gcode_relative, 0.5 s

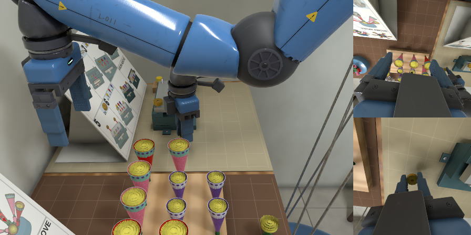R 435 -62 834, 0 1 -100, 44 -90 0, 26. L 596 187 1039, 0 0 -100, 0 -100 0, 94. Base. Camera 343 629 1343, 13 -83 -55, -99 -12 -5

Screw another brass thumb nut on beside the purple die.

T1 G91 G1 X30.8 Y-76.3 Z53.5 A-0.1 B-0.2 C47.6 S0.1
